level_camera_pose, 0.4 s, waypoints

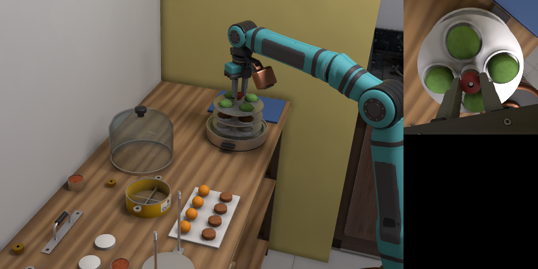R 159 839 1741, 0 100 0, 87 0 50, 27. Camera 1019, 1 50 86, 100 -3 0
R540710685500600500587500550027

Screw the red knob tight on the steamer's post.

R540710685500600500593500462022
